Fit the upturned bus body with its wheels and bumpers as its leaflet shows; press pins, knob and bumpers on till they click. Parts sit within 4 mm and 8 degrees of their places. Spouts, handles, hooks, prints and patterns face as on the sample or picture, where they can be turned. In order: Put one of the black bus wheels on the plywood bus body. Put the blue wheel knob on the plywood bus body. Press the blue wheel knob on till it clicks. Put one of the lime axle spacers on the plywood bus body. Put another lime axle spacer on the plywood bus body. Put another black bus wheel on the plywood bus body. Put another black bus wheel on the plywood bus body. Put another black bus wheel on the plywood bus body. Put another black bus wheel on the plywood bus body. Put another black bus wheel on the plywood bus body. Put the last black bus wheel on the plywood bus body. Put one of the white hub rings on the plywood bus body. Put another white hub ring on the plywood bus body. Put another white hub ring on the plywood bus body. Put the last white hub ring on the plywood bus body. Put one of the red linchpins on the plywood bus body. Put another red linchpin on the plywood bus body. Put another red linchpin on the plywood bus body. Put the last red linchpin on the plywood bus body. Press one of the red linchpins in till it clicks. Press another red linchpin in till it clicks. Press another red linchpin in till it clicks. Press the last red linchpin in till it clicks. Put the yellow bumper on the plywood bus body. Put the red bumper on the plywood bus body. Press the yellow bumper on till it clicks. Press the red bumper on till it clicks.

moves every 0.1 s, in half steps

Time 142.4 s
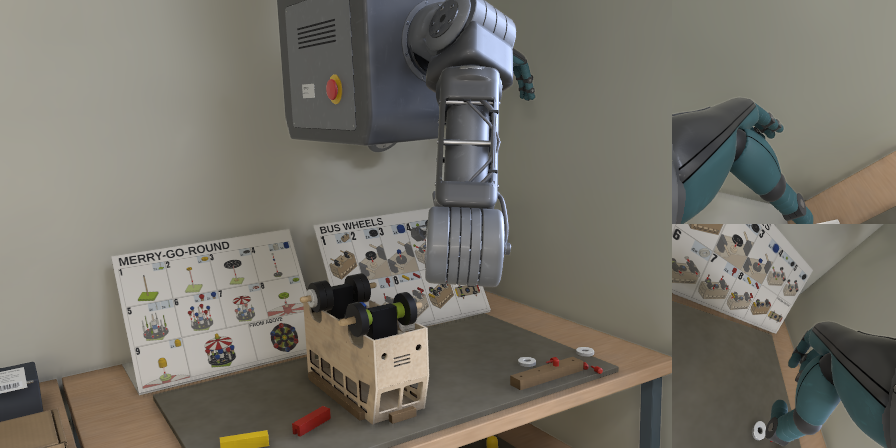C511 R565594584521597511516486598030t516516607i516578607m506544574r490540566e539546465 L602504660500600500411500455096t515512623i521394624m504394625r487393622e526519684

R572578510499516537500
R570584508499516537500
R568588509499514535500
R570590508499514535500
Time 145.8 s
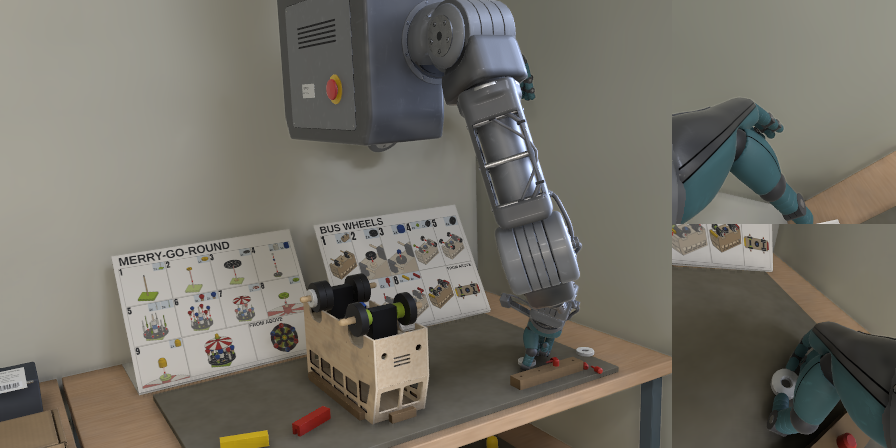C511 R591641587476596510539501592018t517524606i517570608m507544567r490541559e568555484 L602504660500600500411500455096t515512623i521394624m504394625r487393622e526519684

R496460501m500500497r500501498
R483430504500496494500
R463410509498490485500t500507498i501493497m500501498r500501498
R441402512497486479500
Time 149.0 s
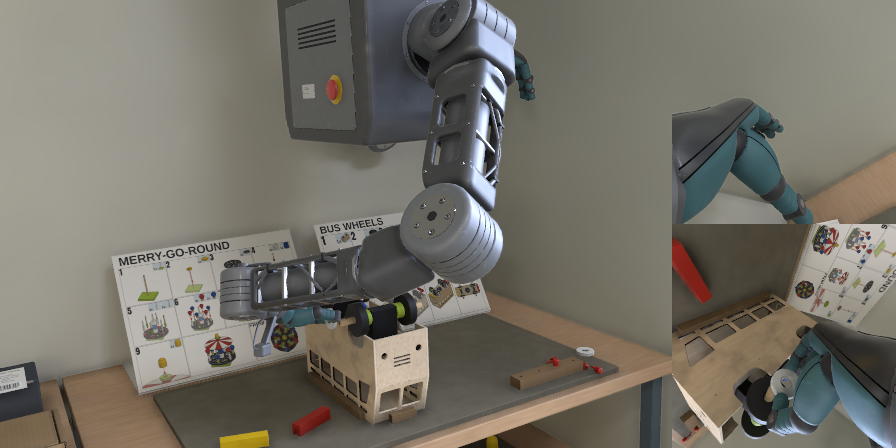C511 R495593538590525535458533585018t517524606i517570608m507545563r489544555e535541459 L602504660500600500411499455096t515512623i521394624m504394625r487393622e526519684

R506512491
hold
hold
hold
hold
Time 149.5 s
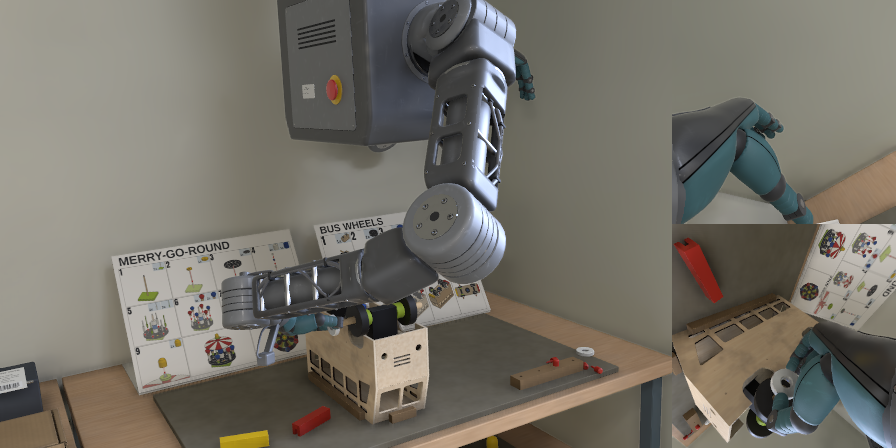C511 R496595536590524535458534584018t517524606i517570608m507545563r489544555e536541459 L602504660500600500411500455096t515512623i521394624m504394625r487393622e526519684

R503498503500504500500
R507498504500508498500
R513500507500508498500
R516500510
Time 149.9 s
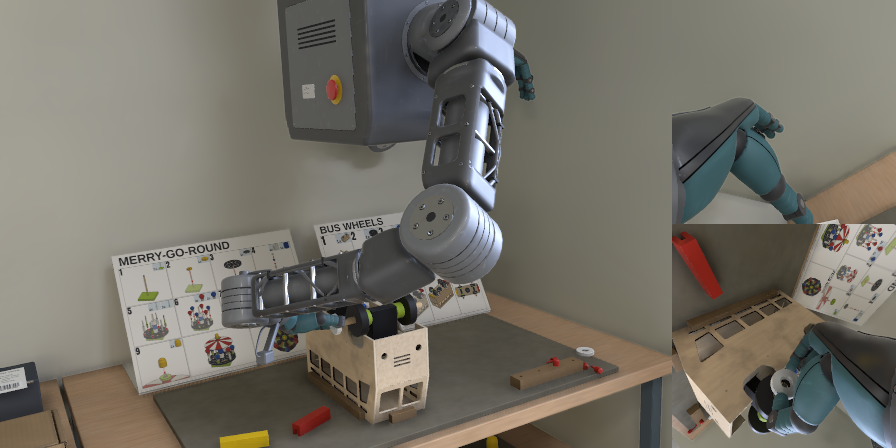C511 R497594537592523532462534586018t517524606i517570608m507545563r489544555e535541459 L602504660500600500411500455096t515512623i521394624m504394625r487393622e526519684

R525500515
R533500517
R530500514
R518500509
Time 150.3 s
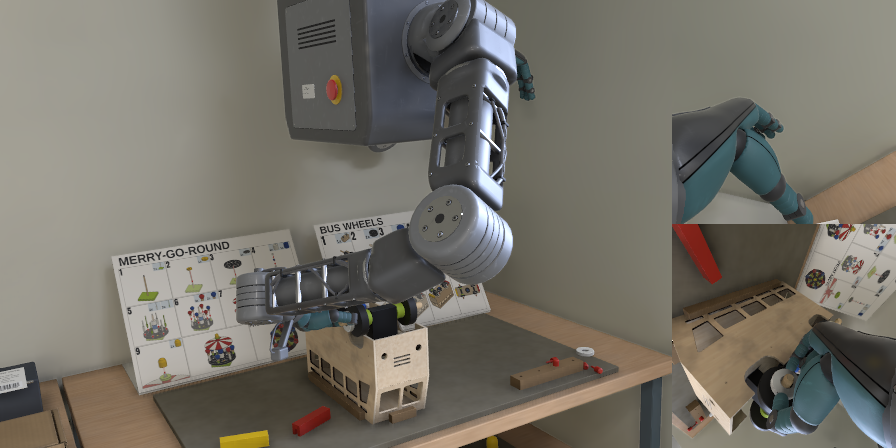C511 R503594540592523531462534586018t517524606i517570607m507545563r489544555e538541458 L603504660500600500411500455096t515512623i521394624m504394625r487393622e526519684

R507500504
R503500503
hold
R502500500
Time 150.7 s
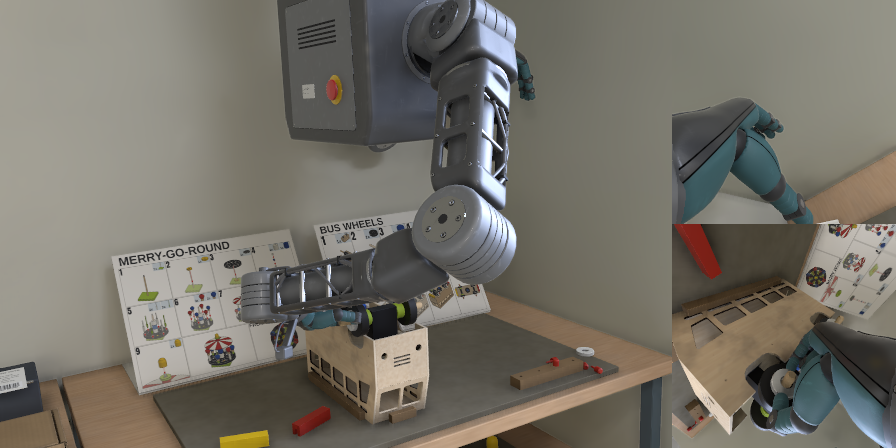C511 R504594541592523531462534586018t517524606i517570607m507545563r489544555e538541458 L602504660500600500411500455096t515512623i521394624m504394625r487393622e526519684

hold
hold
hold
Rt499506498i501495498
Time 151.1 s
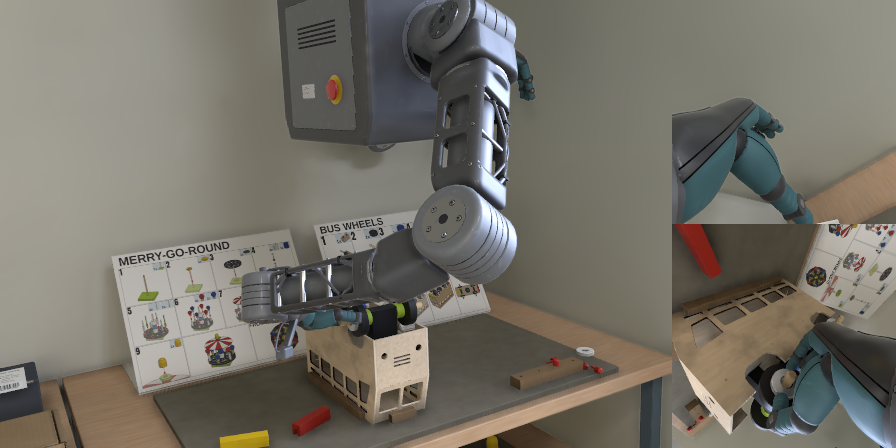C511 R504595541592523531462534586018t517524606i517570607m507545563r489544555e539541458 L602504660500600500411500455096t515512623i521394624m504394625r487393622e526519684

Rt500502500i501498500
Rt500499500i500501500
Rt500496500i499503500
Rt500494500i499505500
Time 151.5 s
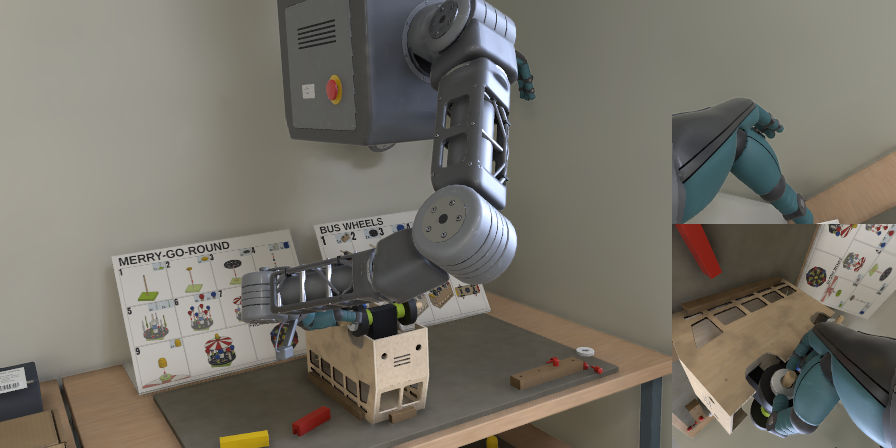C511 R504595541592523531462534586022t517521607i517572608m507545563r489544555e539541458 L602504660500600500411500455096t515512623i521394624m504394625r487393622e526519684

Rt498494500i499506499m500499505r500498504
Rt499497500i499505500m500499506r500499505
Rt500499500m500500506r501497507
Rm500500506r501498507
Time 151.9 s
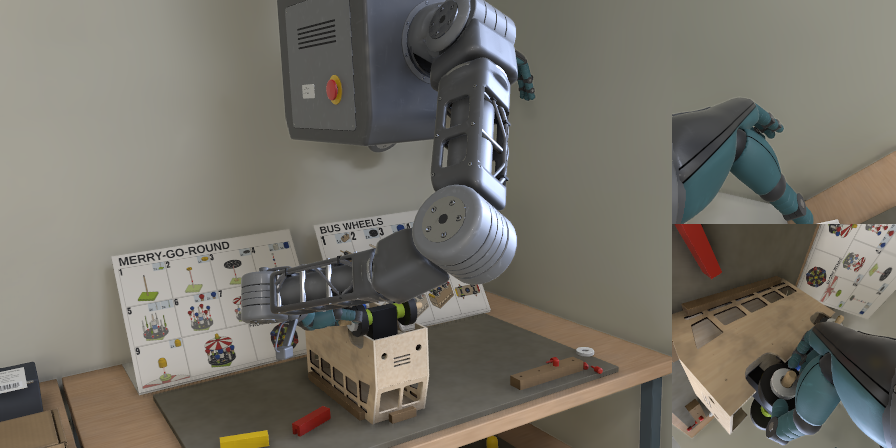C511 R504594541592523531462534586028t516517607i516577607m507544569r490541561e539541458 L602504660500600500411500455096t515512623i521394624m504394625r487393622e526519684

Rm500500506r500499505
Ri500500501r500500503
hold
hold
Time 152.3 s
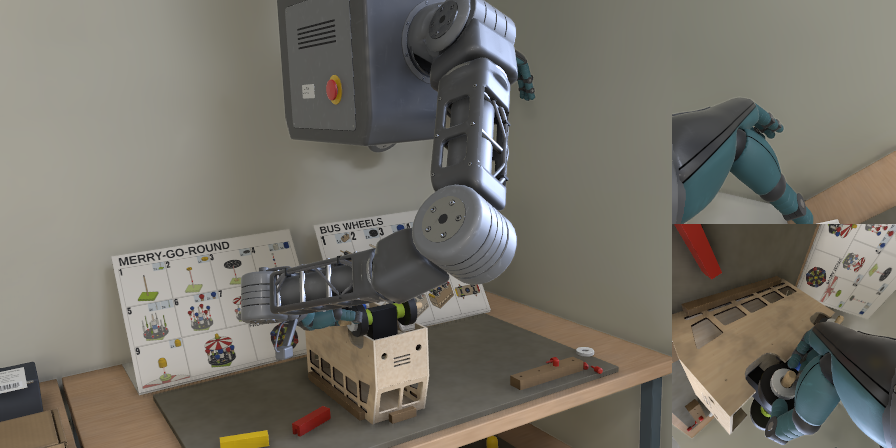C511 R504594541592523531462534586028t516517607i516577608m507544574r490541565e539541458 L602504660500600500411500455096t515512623i521394624m504394625r487393622e526519684

R477490492t500499500i500501500r500500501
R454474486
R444452484
R463440491
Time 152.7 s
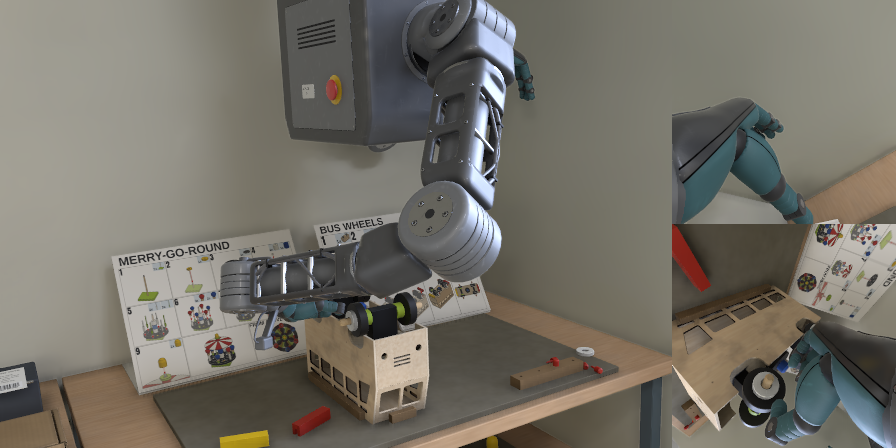C511 R496588538592524531462534586029t516516607i516578608m507544574r490541566e534540458 L602504660500600500411499455096t515512623i521394624m504394625r487393622e526519684

R518450511
R572472533e549498486
R604488547e565504488
R607494548e565502490
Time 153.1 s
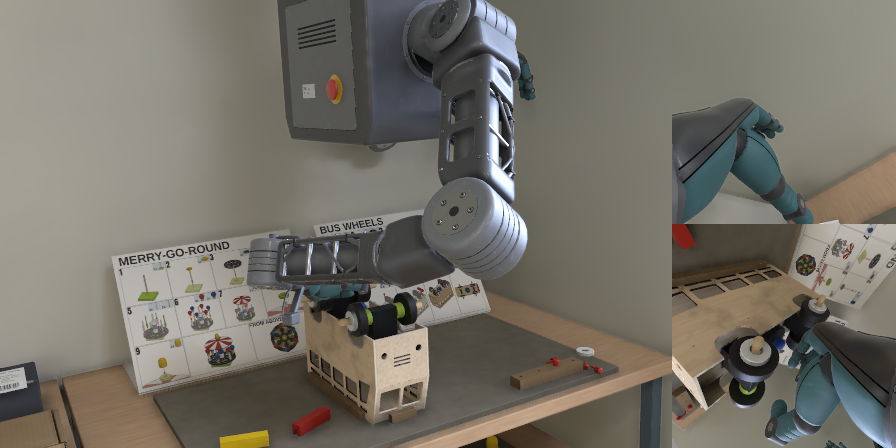C511 R510582545592524531462534586029t516516607i516578608m507544574r490541566e541539455 L603504660500600500411500455096t515512623i521394624m504394625r487393622e526519684

R604496547
R604496547
R604498547499500506500
R604498547497502514500
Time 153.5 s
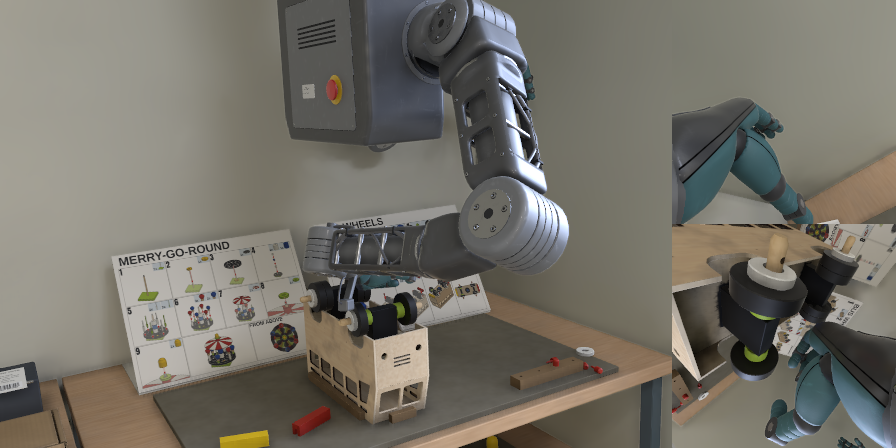C511 R531582554591526531461534586029t516516607i516578608m507544574r490541566e552538454 L602504660500600500411500455096t515512623i521394624m504394625r487393622e526519684

R606500547495504521500
R606500547493504529500e559496503
R602502546491506535500e562496508
R600504546491506537500e561498513
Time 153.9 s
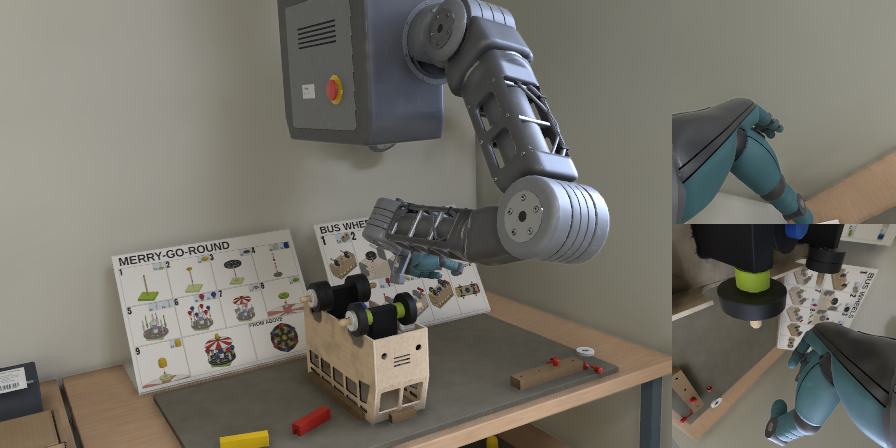C511 R552583564585546526458530585029t516516607i516578608m507544574r490541566e564537454 L603504660500600500411500455096t515512623i521394624m504394625r487393622e526519684

R592510542490506539500e560500517
R587512541490506539500e564502523
R583516538490506539500
R581520537490506539500
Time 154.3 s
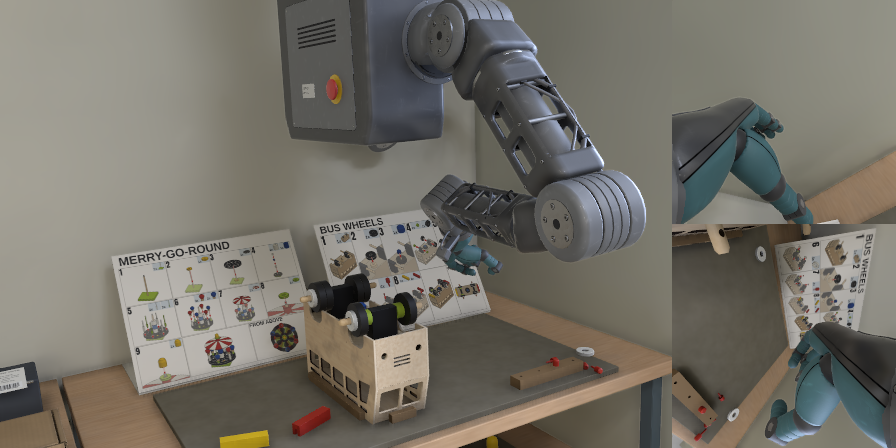C511 R570587572570568519454524585029t516516607i516578608m507544574r490541566e577537459 L602504660500600500411500455096t515512623i521394624m504394625r487393622e526519684

R580526535488506540500
R576526534488506540500
R574530533490506539500
R572534533490506539500
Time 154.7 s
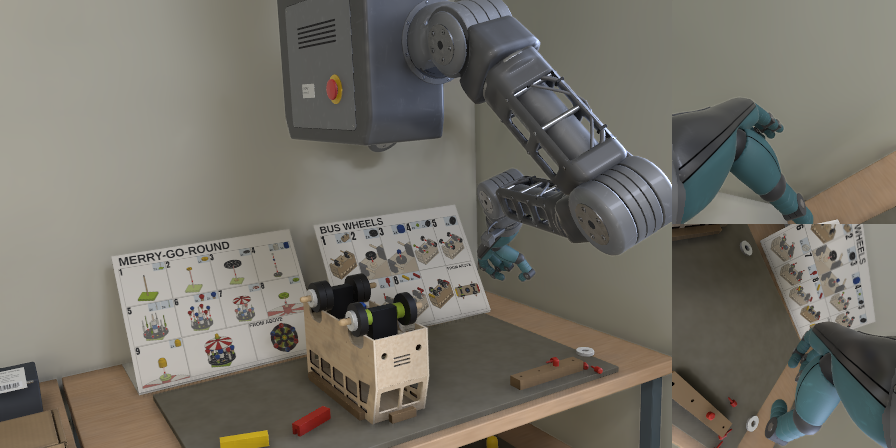C511 R585593579550586510451518585029t516516607i516578608m507544574r490541566e590536466 L602504660500600500411500455096t515512623i521394624m504394625r487393622e526519684

R572540533490506539500
R570544532490506539500
R569548530490506539500
R567552529490506541500
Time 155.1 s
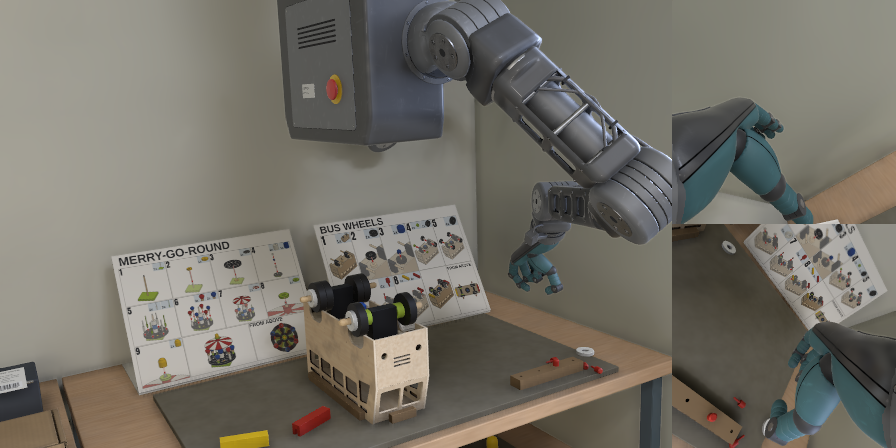C511 R598603585526597502451512586029t516516607i516578608m507544574r490541566e600535475 L602504660500600500411500455096t515512623i521394624m504394625r487393622e526519684

R569556530490506539500
R568562532490506539500
R570568532490506539500
R572572533491506537500
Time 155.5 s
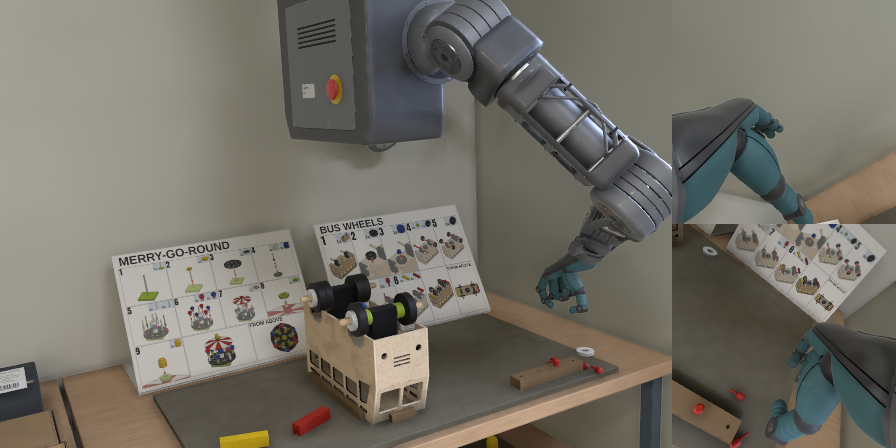C511 R612616591499600494452505588029t516516607i516578608m507544574r490541566e605537490 L602504660500600500411500455096t515512623i521394624m504394625r487393622e526519684

R565570527490506532500
R554566522491504527500
R547562518495504521500
R536554513496504516500
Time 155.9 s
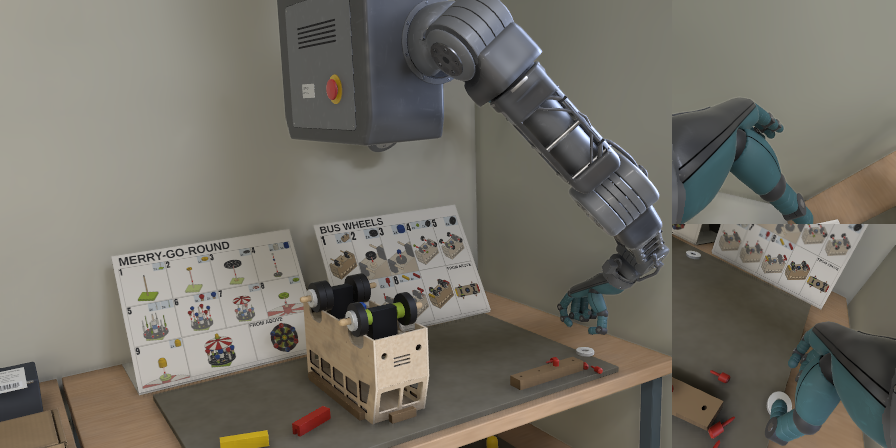C511 R622629596480597490454500589029t516516607i516578608m507544574r490541566e605540512 L602504660500600500411500455096t515512623i521394624m504394625r487393622e526519684

R523544508495502511500
R510526501
hold
hold
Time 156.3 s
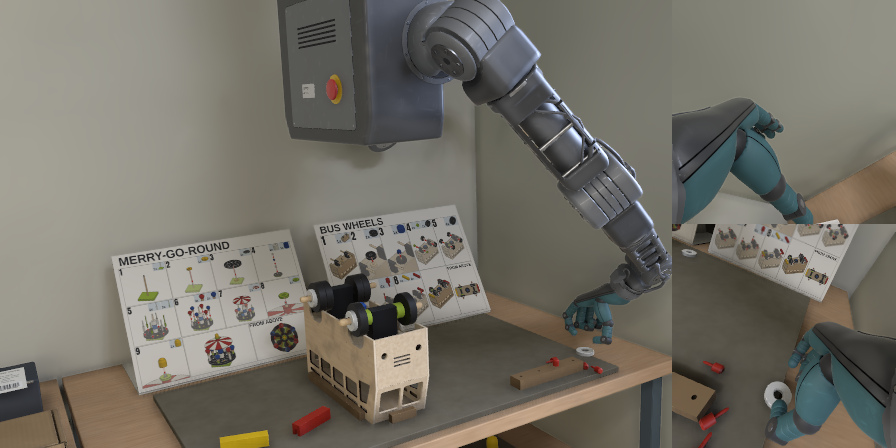C511 R624633596476596488454500589029t516516607i516578608m507544574r490541566e604540523 L602504660500600500411500455096t515512623i521394624m504394625r487393622e526519684

R500502498
hold
hold
R500512498500502500500
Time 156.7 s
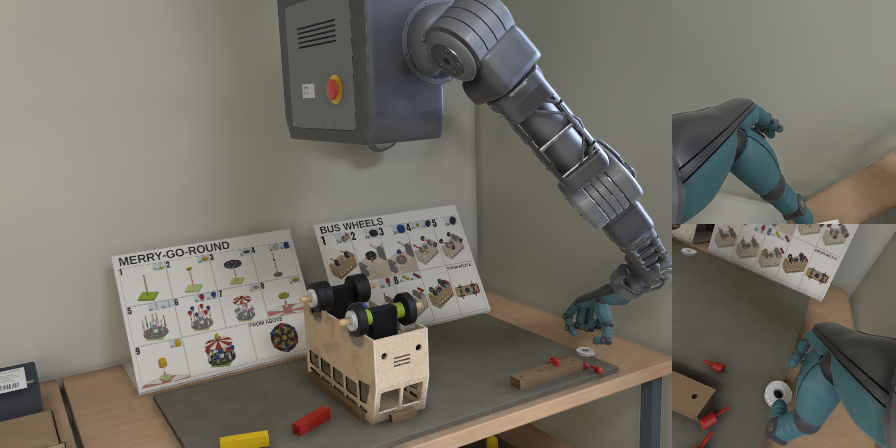C511 R624634596477596488454500589029t516516607i516578608m507544574r490541566e604540523 L602504660500600500411500455096t515512623i521394624m504394625r487393622e526519684

R500524498
R498532500
R498530500
R500524500
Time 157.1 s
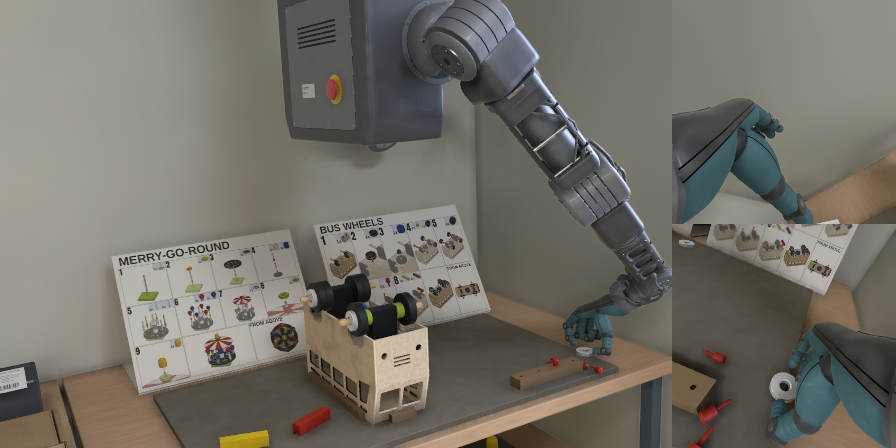C511 R624640596476596488455500589029t516516607i516578608m507544574r490541566e602540529 L602504660500600500411500455096t515512623i521394624m504394625r487393622e526519684

R500514500500500500500
R500506500
hold
Rt499500500
hold
Rt500505500i501494500
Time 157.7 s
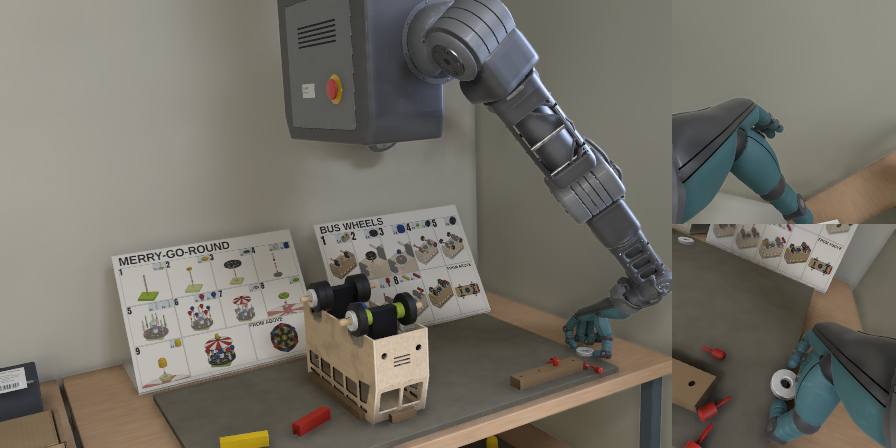C511 R624641596476596488455500589029t517516607i516578608m507544574r490541566e601539533 L603504660500600500411500455096t515512623i521394624m504394625r487393622e526519684

Rt500507500i500497499
Rt499504499i500496499m500500499r500500499
Rt500507498i501495498m500500497r500500497
Rt500506498i501494498
